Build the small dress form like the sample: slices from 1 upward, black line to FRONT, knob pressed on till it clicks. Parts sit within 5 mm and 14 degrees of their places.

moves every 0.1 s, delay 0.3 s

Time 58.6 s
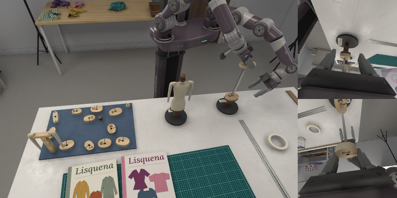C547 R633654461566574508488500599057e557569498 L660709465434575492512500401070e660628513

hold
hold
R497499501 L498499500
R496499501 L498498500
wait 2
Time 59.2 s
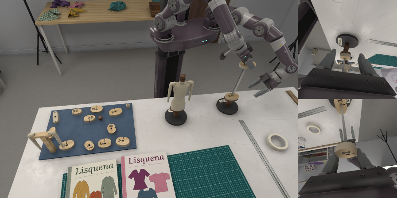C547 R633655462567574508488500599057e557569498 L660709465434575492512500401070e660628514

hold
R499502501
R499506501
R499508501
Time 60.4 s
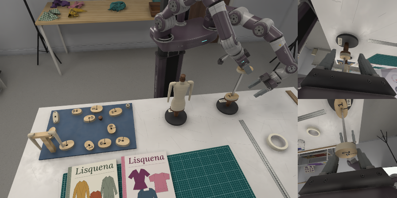C547 R632664462567574508488500599057e559573495 L659709465434575492512500401070e660628513

R499543501
R499543501 L499499501
R499543501
R499544501
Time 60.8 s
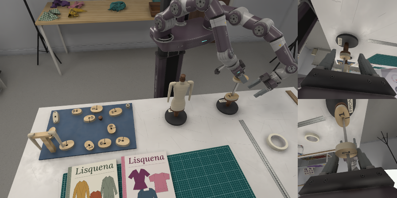C547 R633681461566574508488500599057e564582489 L659709465434575492512500401070e660628513

R499542501
R499539501
R499533501
R499523501
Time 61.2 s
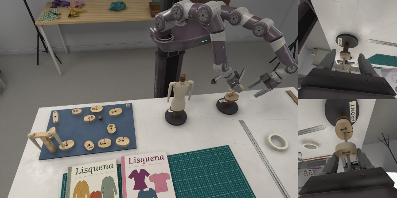C547 R632700462566574509488500599057e569595484 L660709464434575492512500401070e660628513

R499513501
R499505501
R499501501
hold
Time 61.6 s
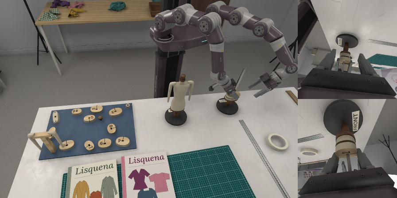C547 R632712461567574508488500599057e572607481 L660709464434575492512500401070e660628513

hold
R499501501500500500514 L507497507500496500500
L516494514500492500500
L529490524500486501500
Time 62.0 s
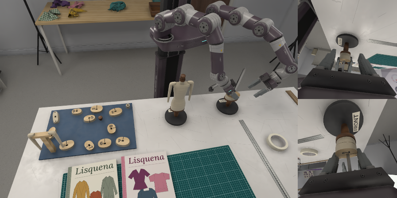C547 R632713462567574508488500599057e572608480 L660709465434575492512500401070e660628513

R498497501 L538488532500482501500
R489491500 L543486537500478500500
R480485499 L545485539500477499500
R471481500500498500500 L543485539500477499500
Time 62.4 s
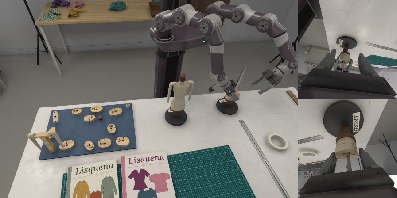C547 R633713461567574508488500599071e572608480 L668707471435574482527500404070e665623518

R467480505499495500500 L539487536500479499500
R467483522499488500500 L530490528501484499500
R468489541498481500500 L520493519501489500500
R470499556499475501500 L510496509
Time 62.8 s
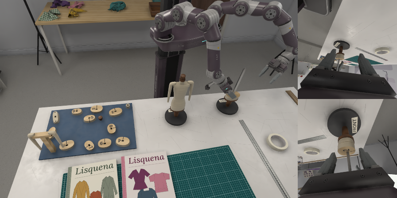C547 R624707461567574509486500599071e567603480 L687701487444574462556500417070e674613533

R471507565500472501500
R472512569501471501500 L499499500500500499500
R472513569501472501500
R471513570501471501500
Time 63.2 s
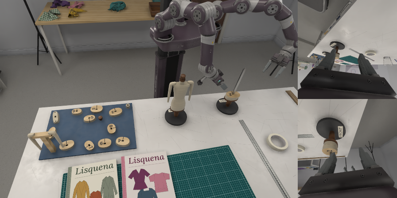C547 R612704479562575525460503592071e562595481 L695699494450574455567500426070e678609542

R471512569501471501500
R471511567502472501500
R473510560502475501500
R477508547502480500500
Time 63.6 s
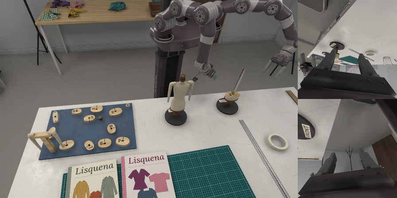C547 R601709506546575547427502569071e566597485 L695699494451575455567500426070e677609542

R483505532501486500500
R490502517501492500500
hold
hold
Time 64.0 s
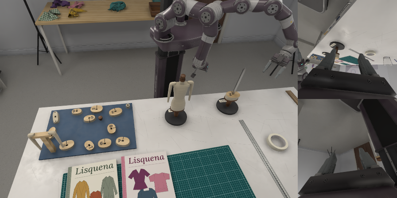C547 R591713528529574560409500543071e573601492 L695699494451575455567500426070e677609542

hold
R499500501 B501498498
B503492490
B507483478
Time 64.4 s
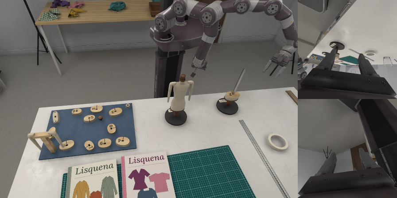C547 R590714531526574562408500538071e575602493 L695699494451575455567500426070e677609542

B511473466
B514463456
B516455446
B518448437
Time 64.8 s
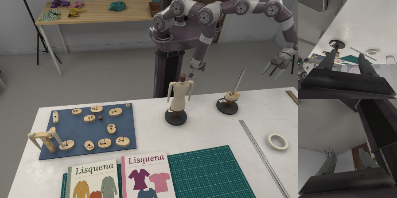C547 R585714527528574561409500542071e570602490 L689699486449574457564500423070e674609536

B520443430
B522438424
B522435420
B523433418
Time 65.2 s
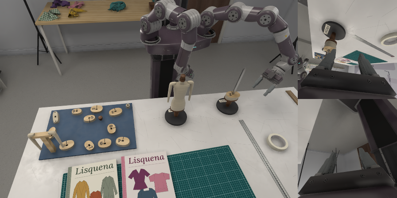C547 R562714508538574556417500556071e544602477 L657699451443575466551500414070e654609506

B523432417
B523434419
B521436421
B520440427
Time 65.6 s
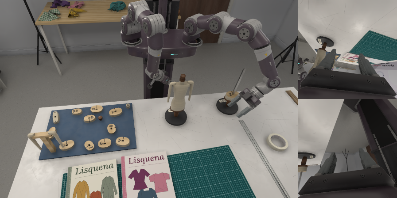C547 R526714491549574546432500574071e503602464 L606699413436575480529500404070e616609468

B519446434
B517453442
B515460451
B512468461
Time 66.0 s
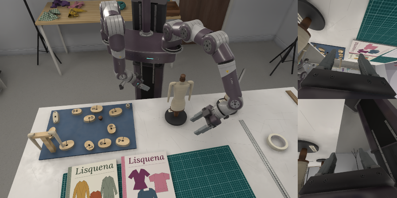C547 R489714482558574534450500587071e460602462 L549699389434575495508500400070e571609440

B508478473
B505488484
hold
hold
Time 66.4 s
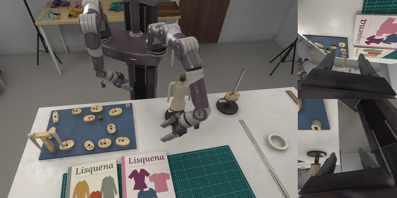C547 R465714481563574526462500593071e432602465 L513699380434575504494500400070e538609427

hold
hold
hold
hold
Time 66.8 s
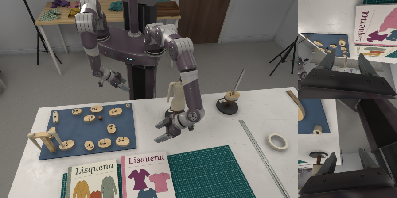C547 R464714481563574524464500593071e426602466 L509699380433575505493500400070e532609425

hold
hold
hold
L500499502
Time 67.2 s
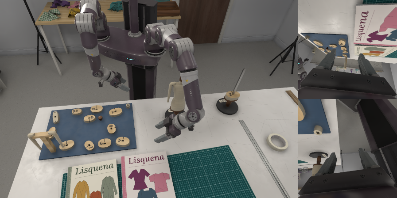C547 R463714481563574524464500593071e426602466 L509699380434575505493500400070e532609425

R499500500500500500503 L498499502500500500503
R495503494 L490505504
R490506485 L479512506
R483511472 L465522509
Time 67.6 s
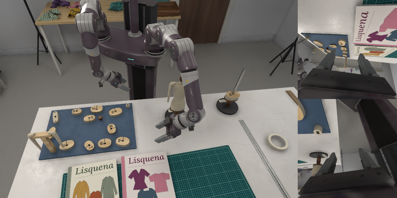C547 R463714481563574524464500593071e426602466 L509699380433574505493500400072e532609425

R478516461 L453530513500501501500
R474519454499501500500 L446535516
R472519451 L444538518
R472518454 L446536517500500499500
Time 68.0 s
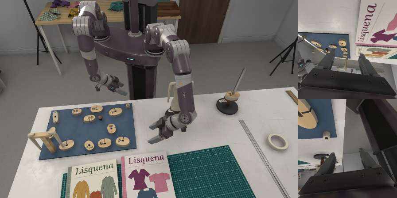C547 R459717472563574525464499593074e422605463 L499706382433574505492500400073e528610424

R474517458 L450533517
R480514467 L460526514
R487510477 L472518510
R494505488 L485509506
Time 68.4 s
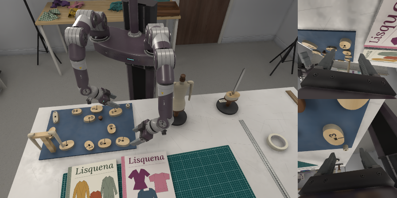C547 R448725453563574524464500593074e413615458 L476722388433574506491501400073e515618421

hold
hold
hold
R500500501500500501500
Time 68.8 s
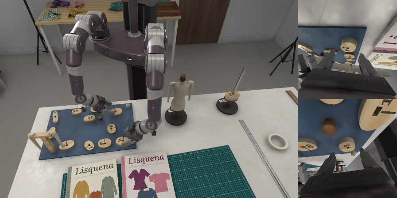C547 R443729444563574524465500593074e409622457 L466729392433574506491500400073e506624420

hold
hold
L499499500
hold
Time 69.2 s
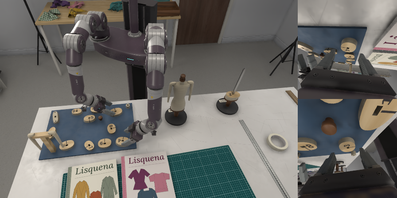C547 R443729444562574524465500594074e410622457 L466729392433574506491500400073e506624420

hold
hold
R506507505 L494508502
R513515508500500499495 L488517502499499499495
R516519509 L485521502
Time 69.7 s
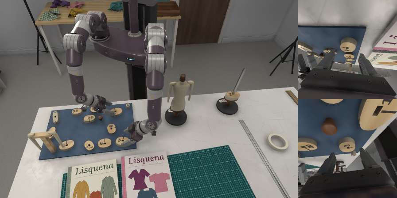C547 R443729444562574524465500594074e410622457 L466729391433574506491500400073e506624420

R513518506499500500495 L486518502500500500495
R508511504 L491510502
R503504503500501500495 L497503502499500500495
hold
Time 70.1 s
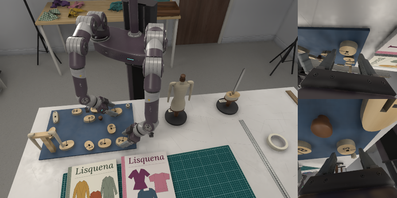C547 R447735446563574524464500593069e413627456 L462734391434575505492500400068e503629420

R499499501500500500495 L500499501500500500495
hold
R500499501500500500495 L499499501500500500495
hold
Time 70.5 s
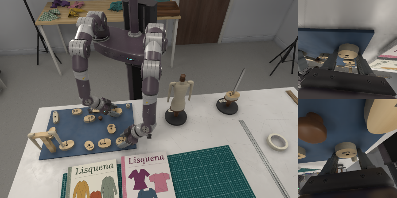C547 R449738447563574524465500594060e414629456 L460737392434575505492499400057e501632420

R499497501 L500497501
R499487501 L500488501
R500475501 L500476501
R501462499500503500500 L502466501
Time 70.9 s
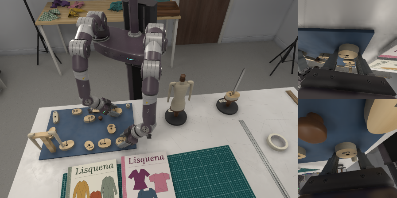C547 R449738447563574524465500594057e414629456 L460737391433574505492500400055e501633420

R503451494501506500500 L507459499
R506443486502512501500 L518454494
R509439479503516502500 L530451490501501501500
R510437474503519502500 L538449487
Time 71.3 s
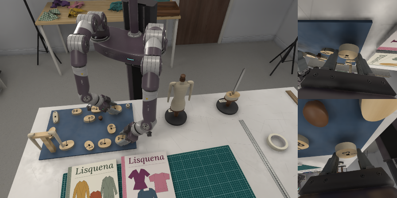C547 R449729446563575522467500594057e414620457 L460729391434575505492499400055e502625420

R511437472502520501500 L540448488
R511437473501520501500 L538450488
R510436474500520501500 L535454490500500499500
R509436474500521500500 L527463493
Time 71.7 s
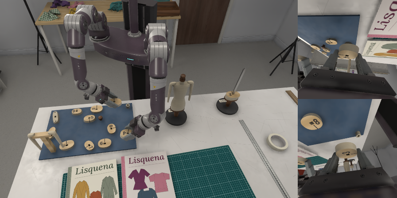C547 R452705438564576511488496599057e416598462 L471710387433574505492500400055e510609422

R510436474499521500500 L518474495
R510436474498521500500 L509487498500500500500
R510436475498522499500
R508438477497521498500 L500498501
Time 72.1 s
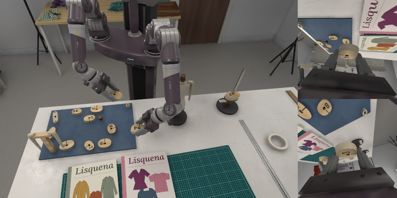C547 R457679426563577492518496598057e420579474 L486692383434575505492500400055e518598427

R507442480496520498500
R506454484496516498500
R504469490497511498500
R502484495
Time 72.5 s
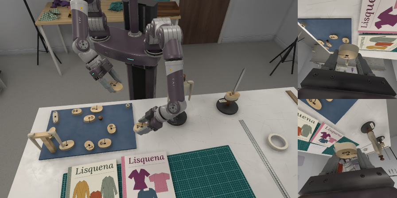C547 R461653415557577471547498588057e423566487 L488689382434575505492500400055e519596427

R500494499
R499499501500500500500
hold
hold
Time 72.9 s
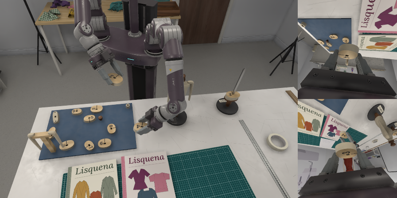C547 R463639410553574459561501579057e425561494 L488689382434575505492500400055e519596427

hold
L500499502
R499500502 L500499502
hold
hold
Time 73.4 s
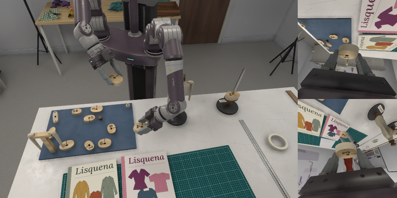C547 R463639410553574459561501579057e425561494 L488689382434575505492500400055e519596427

hold
B499502503
B498508510
B495518522
B492527534
